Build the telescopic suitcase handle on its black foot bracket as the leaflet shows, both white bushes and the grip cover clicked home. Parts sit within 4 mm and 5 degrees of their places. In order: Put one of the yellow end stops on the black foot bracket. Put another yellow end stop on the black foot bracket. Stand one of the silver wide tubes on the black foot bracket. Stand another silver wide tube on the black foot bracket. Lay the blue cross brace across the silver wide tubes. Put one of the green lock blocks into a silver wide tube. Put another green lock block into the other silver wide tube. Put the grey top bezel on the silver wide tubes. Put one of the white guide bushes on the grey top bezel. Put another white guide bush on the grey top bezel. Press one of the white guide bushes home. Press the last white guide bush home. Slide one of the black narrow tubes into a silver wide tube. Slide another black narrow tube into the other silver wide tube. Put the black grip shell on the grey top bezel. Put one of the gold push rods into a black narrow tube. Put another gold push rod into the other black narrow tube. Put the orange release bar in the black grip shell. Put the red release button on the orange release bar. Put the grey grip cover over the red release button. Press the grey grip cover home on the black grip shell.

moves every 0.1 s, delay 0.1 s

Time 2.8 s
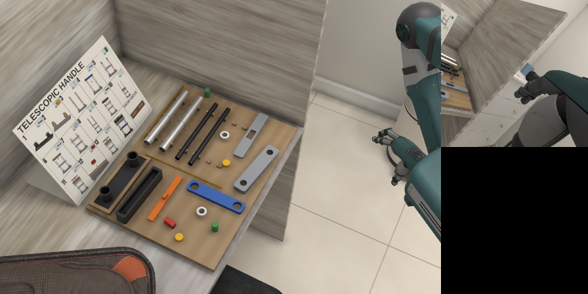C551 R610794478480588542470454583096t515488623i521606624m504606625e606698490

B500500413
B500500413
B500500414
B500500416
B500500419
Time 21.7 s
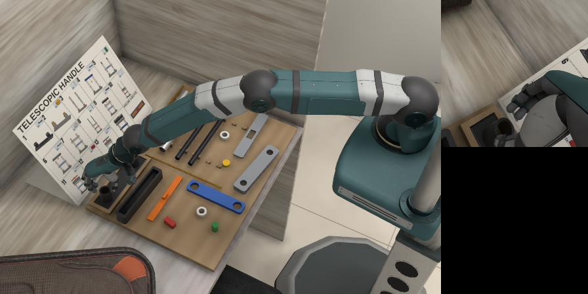C551 R422840487499600498400499508037t515521624i522573626m504573625e525740485

R523490509499502500500
R534494513499503500500
R544500517499504499500
R550503520499505499500
R553506521499505499500
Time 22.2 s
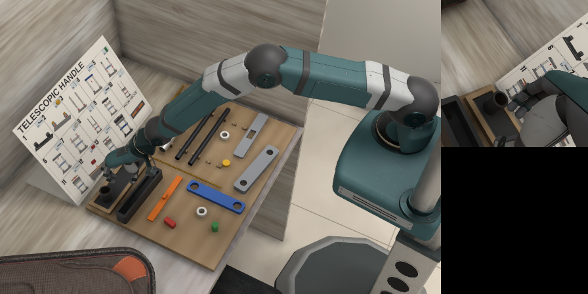C551 R438837493499600498401499514039t515520624i522574626m504574625e528723487

R553506521499505499500
R553506521499506499500
R553506521499506500500
R553506522499507500500
R553506522499507499500
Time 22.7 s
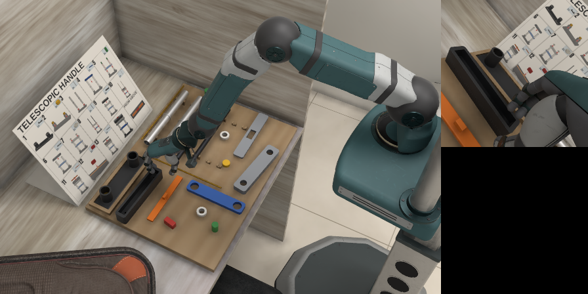C551 R465840503498600496403499524039t515520624i522574626m504574625e533710493

R553506521499507499500
R553506521499508499500
R553506522499508499500
R551506522500509500500
R548506520500508500500
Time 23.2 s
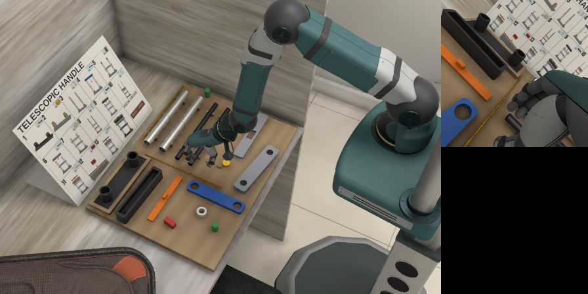C551 R492843513498600495407500537039t515520624i522574626m504574625e538704502

R542505517499508499500
R530504512499506499500
R519502508500504500500
R509501505
hold
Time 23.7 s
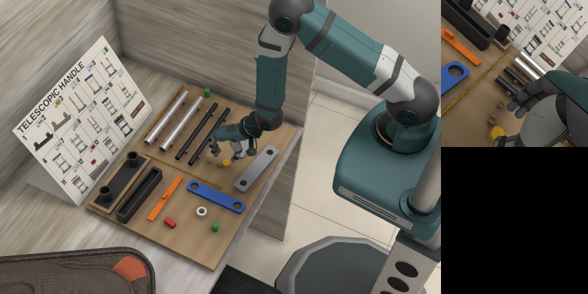C551 R508844519497600495412499547039t515520624i522574626m504574625e541704509

hold
hold
R500505500
R500509500
R500514500500500499500
R499515500
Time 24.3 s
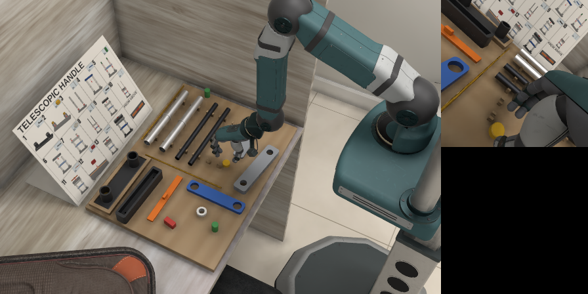C551 R508846520497600495412500547039t515520624i522574626m504574625e540706510

R500514499
R500512499
R500508499500500500500
R500505500
R500502500
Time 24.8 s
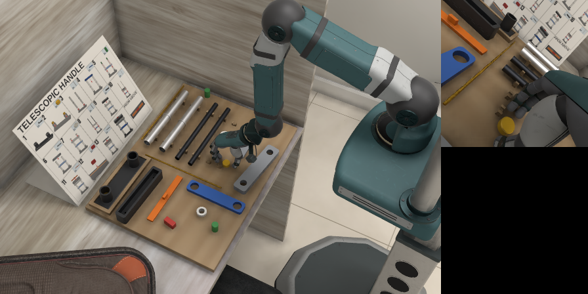C551 R508853519498600495412501547039t515520624i522574626m504574625e538712511

R500501500
hold
Rt500505500i500494500m500495500
hold
Rt500505500i500494500m500495500
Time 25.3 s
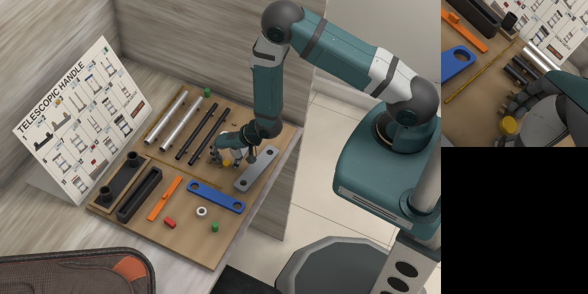C551 R508853519498600495412501547038t515521624i522573626m504573625e537713511

Rt500504500i500494500m500495500
Rt500504500i500494500m500495500
Ri500494500m500495500
Rt500504500i500494500m500495500
Rt500504500i500494500m500495500
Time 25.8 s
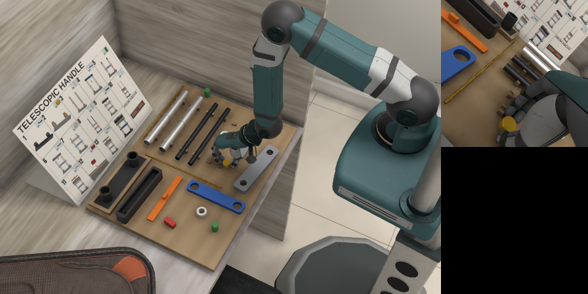C551 R508853519498600495412501547022t515527624i521564626m504565625e537713511

Rt500499500i500498499m500495500
Rt500499500m500495500
Rt501507498i499494498m500499499
Rt501514497i499491498m500499499
Rm500499498
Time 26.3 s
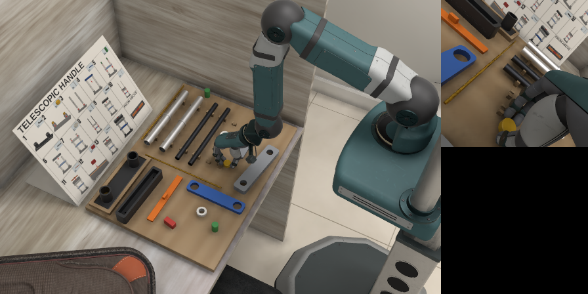C551 R508853519498600495412501547019t515526625i522561625m504560626e537713511

Rm500497499
hold
hold
R500498500
R499494500
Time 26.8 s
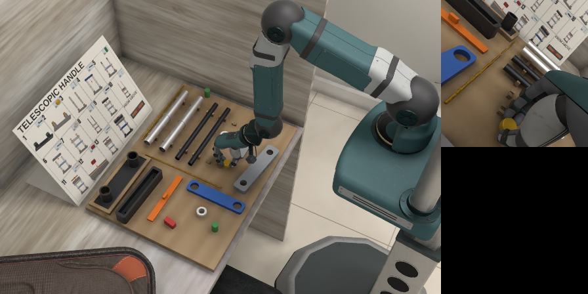C551 R508853519498600495412501547016t514529624i521560626m504561625e537713511

R494488500500499500500
R488482500501498500500
R477478501501496500500
R466477501501495499500
R457478501501495500500
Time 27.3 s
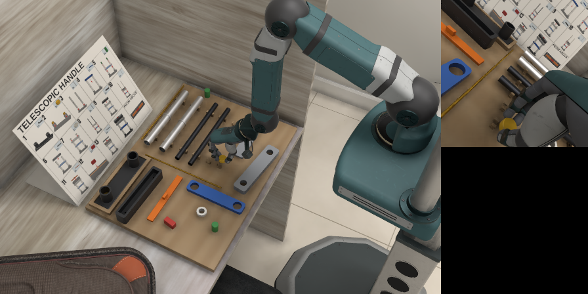C551 R505848519498600495411500545016t514529624i521560626m504561626e539706509

R452480500501495501500
R449484501500497502500
R448488502499499503500
R447493502498501503500
R446496502498501503500t502513496i499491497m501496498
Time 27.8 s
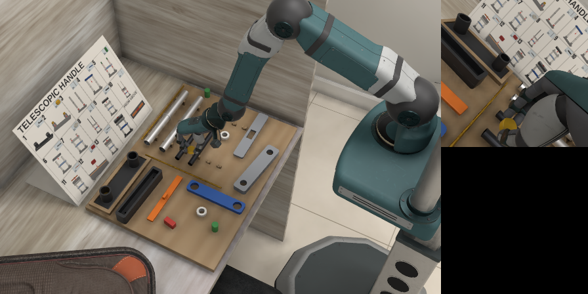C551 R479838520497600496408499539016t514529624i521560626m504561626e539704504

R446499502498500502500t502514496i499490497m501495498
R446500501499498500500t502516495i499489496
R451502501500497498500
R457502500501496498500
R470502500501497498500m500495497
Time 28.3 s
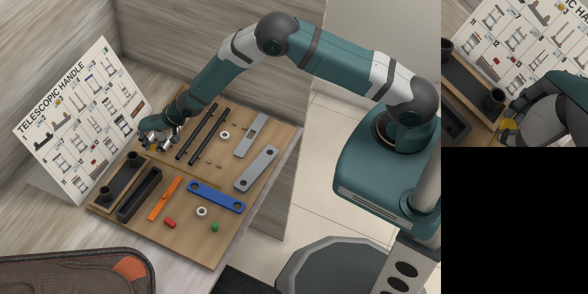C551 R452837521497600493407499537016t515530624i521560626m504561625e533715502

R481501500
R492500500500499500500
hold
R500500500
hold
